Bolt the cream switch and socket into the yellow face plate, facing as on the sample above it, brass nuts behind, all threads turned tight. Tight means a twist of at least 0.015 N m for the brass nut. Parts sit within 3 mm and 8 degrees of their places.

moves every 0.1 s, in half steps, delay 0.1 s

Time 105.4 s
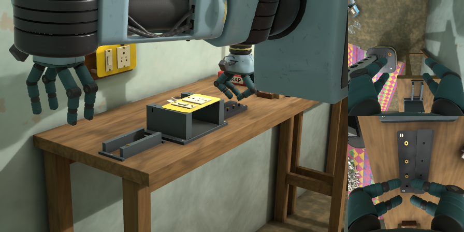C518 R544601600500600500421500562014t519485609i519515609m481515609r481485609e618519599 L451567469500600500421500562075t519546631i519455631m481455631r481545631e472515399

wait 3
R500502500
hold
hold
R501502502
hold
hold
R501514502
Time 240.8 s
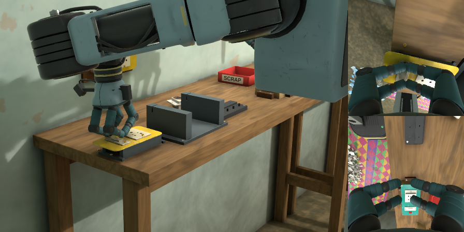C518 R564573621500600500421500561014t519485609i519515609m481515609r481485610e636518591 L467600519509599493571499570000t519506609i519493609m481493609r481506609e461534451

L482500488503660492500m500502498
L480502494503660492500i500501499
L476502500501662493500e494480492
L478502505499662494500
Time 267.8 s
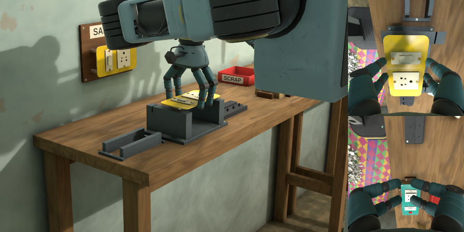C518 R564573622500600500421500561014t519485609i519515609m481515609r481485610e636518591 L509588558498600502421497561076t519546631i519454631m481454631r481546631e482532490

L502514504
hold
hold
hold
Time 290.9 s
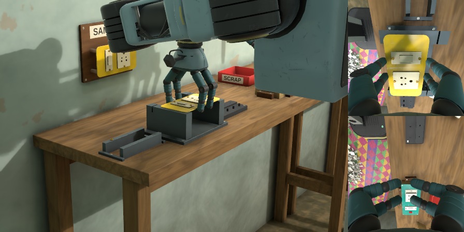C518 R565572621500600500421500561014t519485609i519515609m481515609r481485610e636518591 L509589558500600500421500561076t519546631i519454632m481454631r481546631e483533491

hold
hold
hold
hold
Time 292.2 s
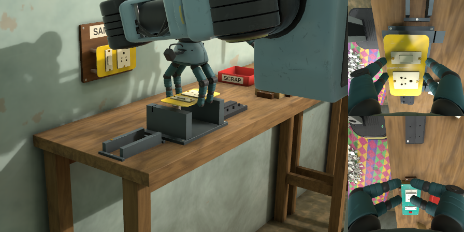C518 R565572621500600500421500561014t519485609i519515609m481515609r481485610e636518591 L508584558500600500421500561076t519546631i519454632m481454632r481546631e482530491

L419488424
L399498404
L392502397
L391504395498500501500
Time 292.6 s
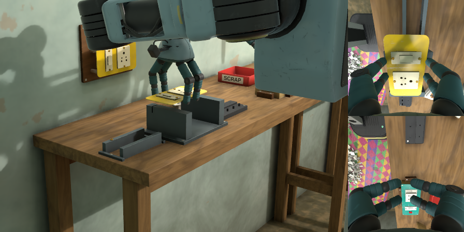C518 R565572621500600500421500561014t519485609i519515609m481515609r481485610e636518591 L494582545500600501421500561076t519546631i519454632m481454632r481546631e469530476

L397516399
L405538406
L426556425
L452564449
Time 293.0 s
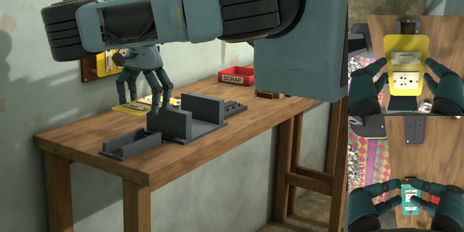C518 R565572621500600500421500561014t519485609i519515609m481515609r481485610e636518591 L478587529500600501421500561076t519546631i519454632m481454632r481546631e462532458

L476554471
hold
L498516496
hold
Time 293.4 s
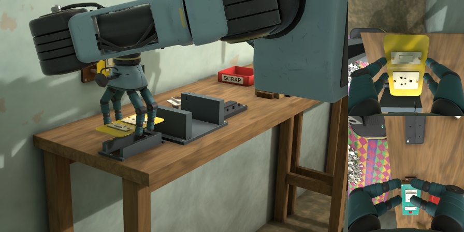C518 R565572621500600500421500561014t519485609i519515609m481515609r481485610e636518591 L474593526500600500421500561076t519546631i519454632m481454632r481546631e461534454

hold
hold
hold
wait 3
L503502501
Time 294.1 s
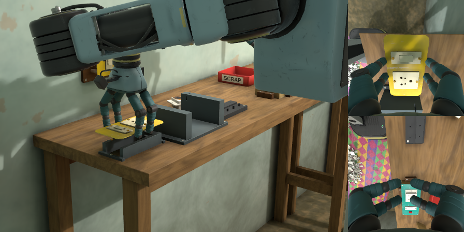C518 R565572621500600500421500561014t519485609i519515609m481515609r481485610e636518591 L474593526500600500421500561076t519546631i519454632m481454632r481546631e461534454

L503506501
L503512501
L503516501
L503516501
L503516501
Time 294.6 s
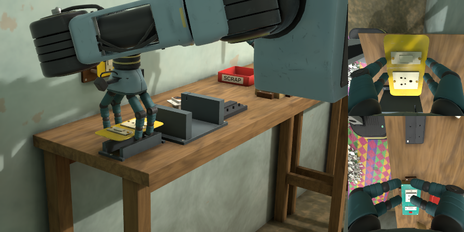C518 R565572621500600500421500561014t519485609i519515609m481515609r481485610e636518591 L474595526500600500421500561076t519546631i519454632m481454632r481546631e461535454

L501516502
L501516502
L503516501
L503514501
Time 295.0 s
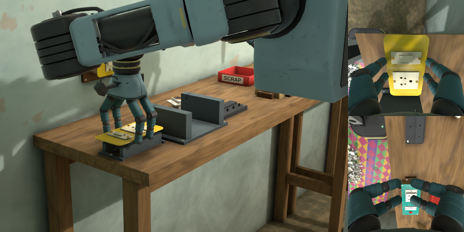C518 R565572621500600500421500561014t519485609i519515609m481515609r481485610e636518591 L474598526500600500421500561076t519546631i519454632m481454632r481546631e462536454

L503514501
hold
L503508501
hold
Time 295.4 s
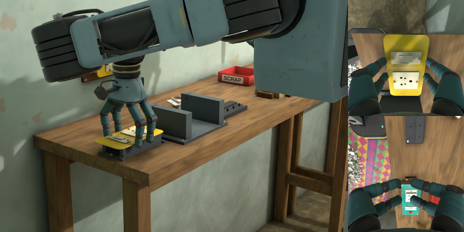C518 R565572621500600500421500561014t519485609i519515609m481515609r481485610e636518591 L474600526500600500421500561076t519546631i519454632m481454632r481546631e462537454

hold
hold
hold
hold
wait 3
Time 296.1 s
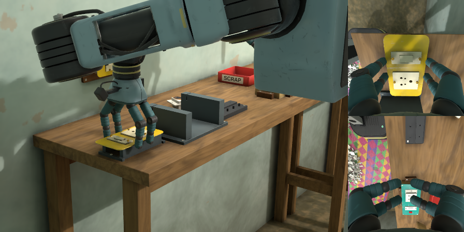C518 R565572621500600500421500561014t519485609i519515609m481515609r481485610e636518591 L474600526500600500421500561076t519546631i519454632m481454632r481546631e462537454

hold
hold
hold
hold
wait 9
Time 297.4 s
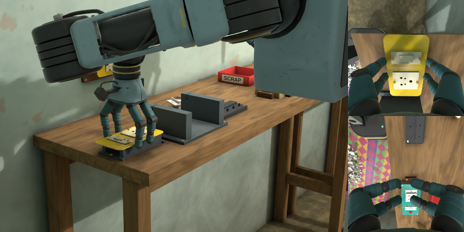C518 R565572621500600500421500561014t519485609i519515609m481515609r481485610e636518591 L474600526500600500421500561076t519546631i519454632m481454632r481546631e462537454

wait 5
Lt500496500i500507500m500508500r500492500
Lt500499500i500502500m500502500r500498500
Lt500501500i500499500m500499500r500501500
Lt500503500i500497500m500497500r500503500
Lt500506500i500495500m500495500r500506500
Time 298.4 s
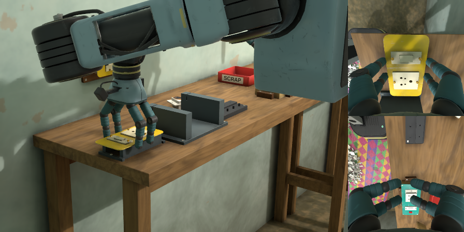C518 R565572621500600500421500561014t519485609i519515609m481515609r481485610e636518591 L474600526500600500421500561078t519547631i519453631m481453631r481547631e462537454

Lt500506500i500494500m500494500r500506500
Lt500504500
Lr500502500
L503500501
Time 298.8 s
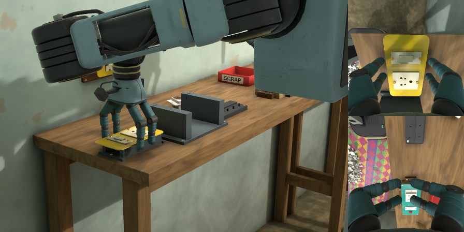C518 R565572621500600500421500561014t519485609i519515609m481515609r481485610e636518591 L474600526500600500421500561089t519553631i519447632m481447632r481553631e462537454

L503492501
L503484501
L503472501
L503466503
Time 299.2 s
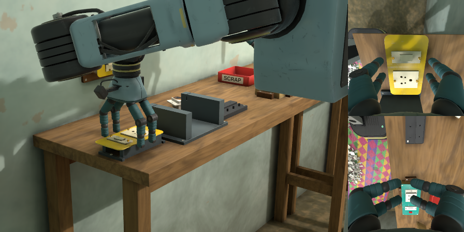C518 R565572621500600500421500561014t519485609i519515609m481515609r481485610e636518591 L474597525500600500421500561090t519553631i519447632m481447632r481553631e462536454

L503472503
hold
hold
hold
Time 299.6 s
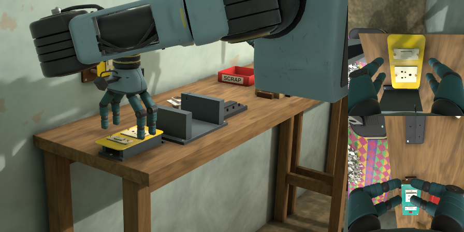C518 R565572621500600500421500561014t519485609i519515609m481515609r481485610e636518591 L474594526500600500421500561090t519553631i519447632m481447632r481553631e461534454

hold
L497500503500480500500t500494500i500506500m500506500r500494500
L492500506502458499500t500489496i500511497m500511497r500489495
L486500508504442498500t500489494i500511496m500511496r500489494
L484500509504434498500t500486486i500512488m500512488r500487487
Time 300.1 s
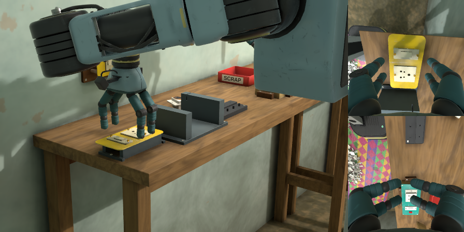C518 R565572621500600500421500561014t519485609i519515609m481515609r481485610e636518591 L473594526500600501411500546072t519543629i519455630m481455630r481544629e461535454

L484500509504432498500t500485484i500516483m500516483r500484484
L484500507504432498500t500487486i500514484m500514484r500486485
L483500505504432500500t500490490i500511488m500511488r500489489
L483500505504432500500t500491495i500508492m500508492r500492493
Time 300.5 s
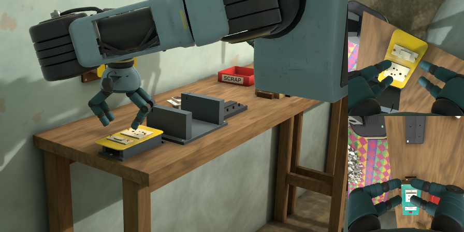C518 R565572621500600500421500561014t519485609i519515609m481515609r481485610e636518591 L470594527501600503401500515042t519528613i519470615m481470615r481529614e461536453

L484500503504432500500t500491497i500508495m500508495r500492496
L484500503504432500500t500490499i500509498m500509498r500491498
L483498501503432501500t500494499i500510499m500510499
L483498501503432503500t500495500i500505500m500505500r500495500
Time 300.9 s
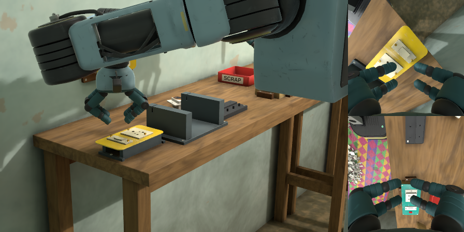C518 R565572621500600500421500561014t519485609i519515609m481515609r481485610e636518591 L467593528499600505403500477022t519518609i519479609m481479609r481520609e461537452

L484500498503432503500t500499500i500503500m500503500
L486500497503432503500t500497499i500502498m500502498r500497498
L486500497503432503500t500499500i500502500m500502500r500497500
L488500497503432503500t500498499i500503499m500503499r500498499e495498474
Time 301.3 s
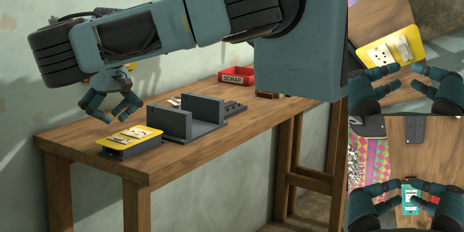C518 R565572621500600500421500561014t519485609i519515609m481515609r481485610e636518591 L464593527495600506421500438014t519514609i519484608m481484608r481516608e461538451

L488500497503432503500t500497499i500505498m500505498r500496498
L489500496502432504500t500501500i500501500m500501500r500500501
L489500494502432504500r500500501
L490500493502434504500t500502501
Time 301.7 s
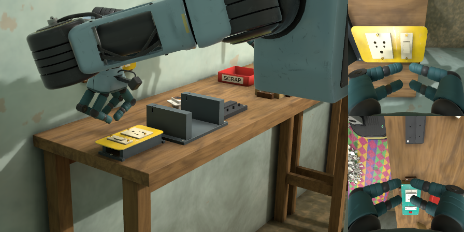C518 R565572621500600500421500561014t519485609i519515609m481515609r481485610e636518591 L462593526492600505446500416010t519513608i519487608m481487608r481514608e461538451

L494500496502452504500i500499501m500499501
hold
hold
hold
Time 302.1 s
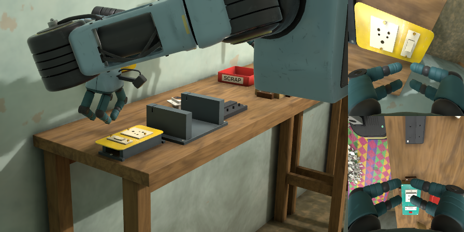C518 R565572621500600500421500561014t519485609i519515609m481515609r481485610e636518591 L460593526489599504468500405012t519514609i519486609m481486609r481514609e462538451

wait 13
L502500499
hold
hold
hold
L503518501498500501500
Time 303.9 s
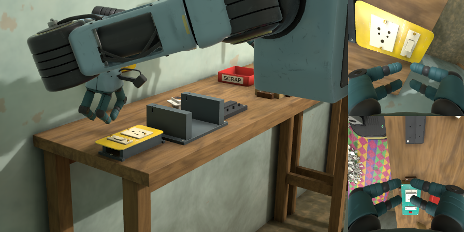C518 R565572621500600500421500561014t519485609i519515609m481515609r481485610e636518591 L460592525489599503469500405012t519514609i519486609m481486609r481514609e461538451

L504534500495500502500
L505540502
L505536502
L503526501
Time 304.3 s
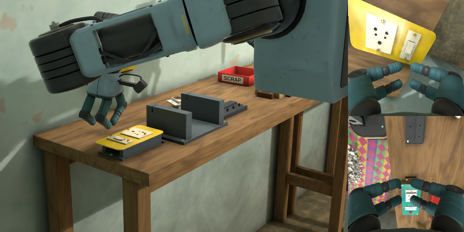C518 R565572621500600500421500561014t519485609i519515609m481515609r481485610e636518591 L460597525488599501469498405012t519514609i519486609m481486609r481514609e462540452

L503520501
hold
hold
hold
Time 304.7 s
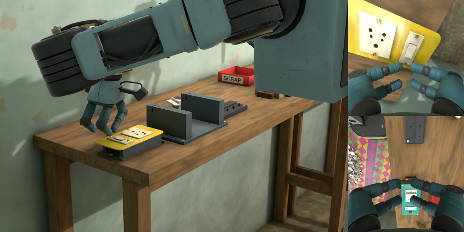C518 R565572621500600500421500561014t519485609i519515609m481515609r481485610e636518591 L460600525488599501469497405012t519514609i519486609m481486609r481514609e463541452

hold
L503502501t500495500i500505500m500505500r500495500
L503504501
Lt500495500i500505500r500495500
Lt500495500i500505500m500505500r500495500
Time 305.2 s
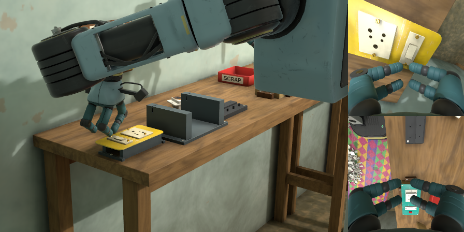C518 R565572621500600500421500561014t519485609i519515609m481515609r481485610e636518591 L460600525488599501469497405004t519510609i519490609m481490609r481510609e463541452

L503502503t500495500i500505500m500505500r500495500
Lt500495500i500505500m500505500r500495500
Lt500499499i500502499m500502499r500498499
L503502503500508500500t500497498i500504498m500503498r500496498
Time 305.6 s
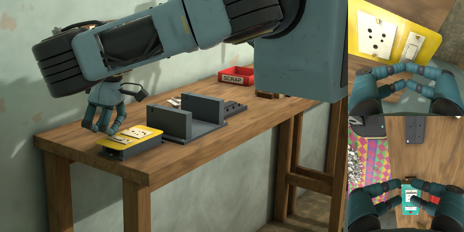C518 R565572621500600500421500561014t519485609i519515609m481515609r481485610e636518591 L461600525488599501469497405000t519506610i519493610m481493609r481507610e463541452

L506504508503548497500t500496497i500506496m500505496r500495496
L510504513505596496500i500506496m500506496r500494496
L516502517508632492500r500494496
L521502517508650492500t500495497i500507495m500506496r500494495
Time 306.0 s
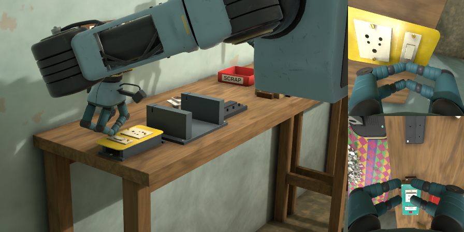C518 R565572621500600500421500561014t519485609i519515609m481515609r481485610e636518591 L462600527492599507434500425000t519506609i519493609m481494609r481506609e462540450

L523502514508658492500i500508494m500507495r500493495
L526502510505660491500t500495496r500493494
L526502504501660493500t500494496i500509493m500508494r500492494
L528502499500660496500
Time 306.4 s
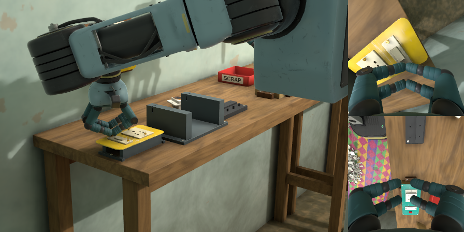C518 R565572621500600500421500561014t519485609i519515609m481515609r481485610e636518591 L465600529504599511400505492000t519506609i519494609m481494609r481506609e462539450

L525502493501660497500t500494495i500510492m500509493r500491493e495484498
L523502488501660497500t500493495i500511492
L520502485502660499500i500511491m500510492r500490492
L515502480503660501500t500493494i500512491
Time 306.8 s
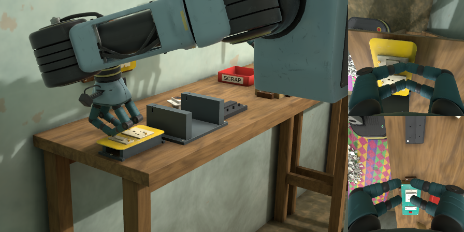C518 R565572621500600500421500561014t519485609i519515609m481515609r481485610e636518591 L469600527513599502440507579000t519506609i519493609m481495608r481505609e462537453

L510502478507660501500t500492494i500512490m500511491r500489491
L507502475509660500500i500513490
L500502474510660498500t500492493i500513489r500488490
L494502476509660496500t500491493i500514488m500512490
